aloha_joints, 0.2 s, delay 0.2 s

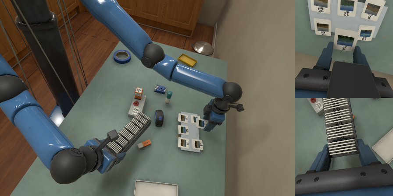R joints -25 55 46 38 -101 93, 589 170 168, -30 53 -79, 87 49 0, 62. L joints 37 54 42 0 -96 -159, 588 599 99, 0 0 -100, -85 53 0, 49. Torso joints 640. Base. Camera 822 127 773, -53 31 -79, 38 92 11
[0.646, 0.951, 0.733, -0.002, -1.681, -2.774, 0.52, -0.434, 0.954, 0.797, 0.671, -1.766, 1.622, 0.65, 0.640, 0.000, 0.000, 0.000]

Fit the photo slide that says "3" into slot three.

[0.645, 0.949, 0.752, -0.001, -1.697, -2.773, 0.46, -0.432, 0.953, 0.806, 0.677, -1.771, 1.627, 0.55, 0.639, 0.000, 0.000, 0.000]
